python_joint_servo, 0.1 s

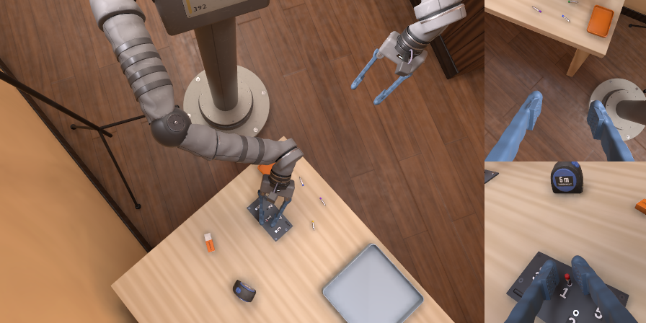R joints 80 0 -114 67 68 -99 -33, 703 -45 45, 68 -41 -61, -52 -86 0, 18. L joints 42 78 -27 124 129 -102 18, 441 328 246, 24 -35 -91, -82 -57 0, 60. Camera 637 -111 1053, -14 5 -99, 32 95 0
right.servo_j([1.400, -0.002, -1.986, 1.169, 1.193, -1.726, -0.583])
right.gripper.move(0.018)
left.servo_j([0.736, 1.357, -0.465, 2.156, 2.248, -1.772, 0.314])
left.gripper.move(0.060)

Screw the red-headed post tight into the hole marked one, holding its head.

right.servo_j([1.489, 0.209, -2.090, 1.478, 0.874, -1.333, -0.839])
right.gripper.move(0.019)
left.servo_j([0.738, 1.355, -0.467, 2.155, 2.248, -1.777, 0.317])
